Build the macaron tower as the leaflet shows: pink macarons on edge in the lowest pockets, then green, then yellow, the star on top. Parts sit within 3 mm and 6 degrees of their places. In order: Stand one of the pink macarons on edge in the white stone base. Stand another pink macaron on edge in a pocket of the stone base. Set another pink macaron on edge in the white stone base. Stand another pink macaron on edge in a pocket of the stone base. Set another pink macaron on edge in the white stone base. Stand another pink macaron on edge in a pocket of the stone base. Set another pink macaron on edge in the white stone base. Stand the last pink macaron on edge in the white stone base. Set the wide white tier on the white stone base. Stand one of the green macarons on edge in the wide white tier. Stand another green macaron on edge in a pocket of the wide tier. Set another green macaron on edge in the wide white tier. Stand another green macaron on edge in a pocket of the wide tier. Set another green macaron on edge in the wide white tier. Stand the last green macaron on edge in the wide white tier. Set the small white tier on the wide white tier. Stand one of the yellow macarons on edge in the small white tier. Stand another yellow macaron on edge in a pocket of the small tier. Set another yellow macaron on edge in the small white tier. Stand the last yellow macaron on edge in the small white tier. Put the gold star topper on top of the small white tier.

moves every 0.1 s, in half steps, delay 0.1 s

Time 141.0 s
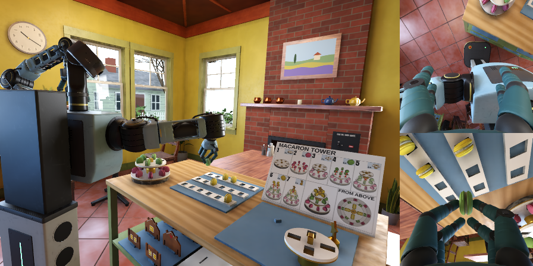C508 R506580541483594529415501448018t519482630i519517631m481509629r481490629e510523449 L358501488500600500594500465112t519566631i519434631m481434631r481566631e292485494

R371476526499398502500e466492573
R372476524499398502500e459494578
R370476525499400502500e450496583
R367476526501400503500
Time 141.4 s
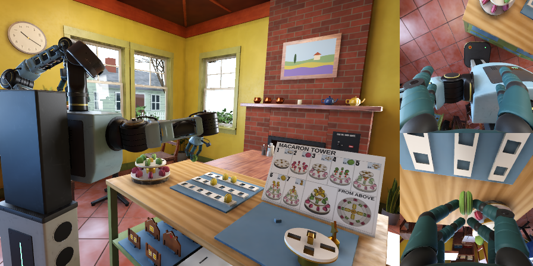C508 R484576546469594514458500409018t519482630i519517631m481509629r481490629e504522462 L358501488500600500594500465112t519566631i519434631m481434631r481566631e292485494

R362476526502402501500
R355476527502402501500
R349480531500404500500
R351492531500416500500
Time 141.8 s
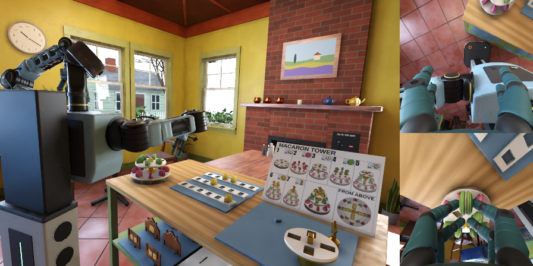C508 R460573550467594495515500401018t519482630i519517631m481509629r481490629e490522477 L358501488500600500594500465112t519566631i519434631m481434631r481566631e292485494

R363506529500432500500
R401522520502456501500
R441530511
R474526503
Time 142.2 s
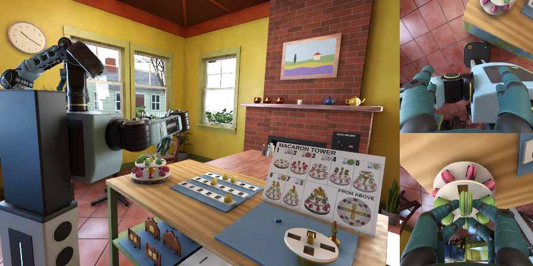C508 R441575555470594484545500410018t519482630i519517631m481509629r481490629e474524488 L357502488500600500594500465112t519566631i519434631m481434631r481566631e292485494

hold
hold
hold
hold
hold
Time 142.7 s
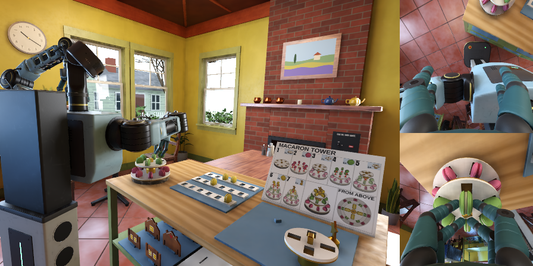C508 R440577555469594485545500411018t519482630i519517631m481509629r481490629e474525488 L357502488500600500594500465112t519566631i519434631m481434631r481566631e292485494

hold
R504500495
hold
hold
hold
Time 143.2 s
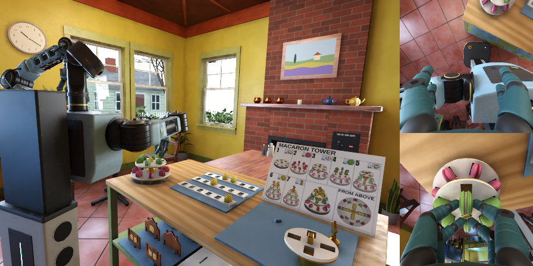C508 R441577555469594485545500411018t519482630i519517631m481509629r481490629e474525488 L357501488500600500594500465112t519566631i519434631m481434631r481566631e292485494

hold
R502512496500498500500
R501526494
R501532494
R500526496
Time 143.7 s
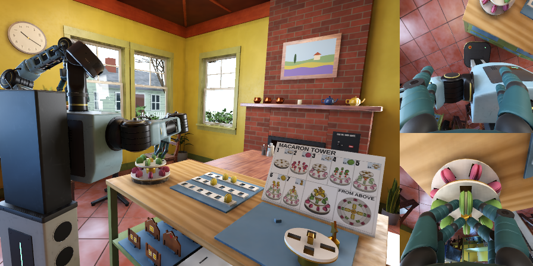C508 R441581554470594484546500411018t519482630i519517631m481509629r481490629e475527488 L357502488500600500594500465112t519566631i519434631m481434631r481566631e292485494

R501518498500500500500
Rt500503499i500494498
Rt500501500i500498500
Rt500499500i500501500m500501500r500499500
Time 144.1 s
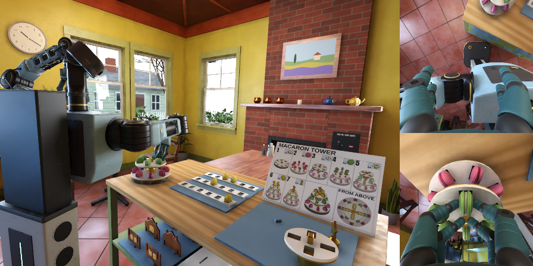C508 R441583554470594484546500411019t519482630i519517631m481509629r481490629e474528488 L357501488500600500594500465112t519566631i519434631m481434631r481566631e292485494

R499496497t500497500i500503500m500504500r500496500
R500490496t500495500i500505500m500506501r500494501
R502470496m500505500r500495500
R505448494t500498500i500504500m500509501r500493501
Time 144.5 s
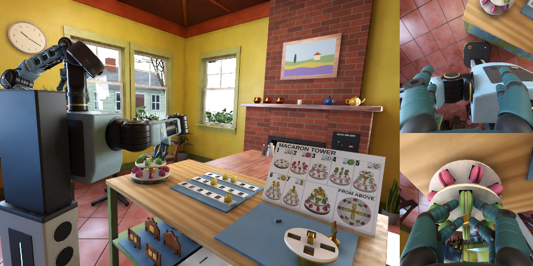C508 R441582554470594484546500411027t519478631i519521631m481513629r481486629e475527488 L357502488500600500594500465112t519566631i519434631m481434631r481566631e292485494

R520438474500504500500m500509501r500493501
R539440448501510498500i500501500r500494502
R567460413501522498500m500505501r500495501e613464420
R590480386502532496500t500500501r500497501e633476387
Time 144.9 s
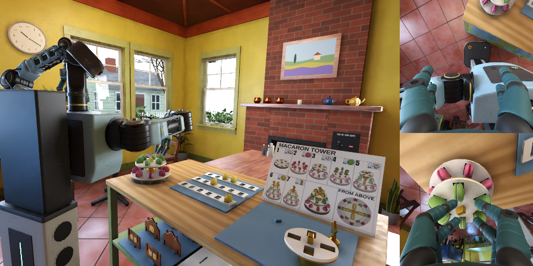C508 R446572548470594487541500409030t519477630i519523631m481521630r481479630e485521481 L357502488500600500594500465112t519566631i519434631m481434631r481566631e292485494

R603496368500542496500e632484362
R606504362500548496500
R606508362498552495500
R605508364498556495500
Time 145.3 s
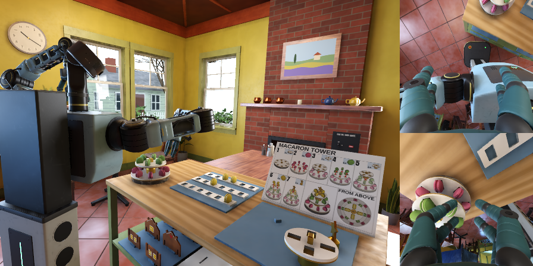C508 R464572526470595496515501401030t519477631i519523631m481522631r481478631e506520456 L358501488500600500594500465112t519566631i519434631m481434631r481566631e292485494

R606508365497560492500
R606508367497564492500
R607510368495566491500
R607510368495570493500
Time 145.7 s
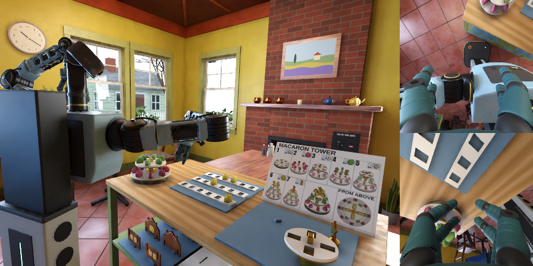C508 R482574505475597507479501402030t519477631i519523631m481522631r481478631e514525427 L358501488500600500594500465112t519566631i519434631m481434631r481566631e292485494

R609510369493572492500
R609508369493574492500
R612508368491574491500e454550368
R612508368489576490500e446552380
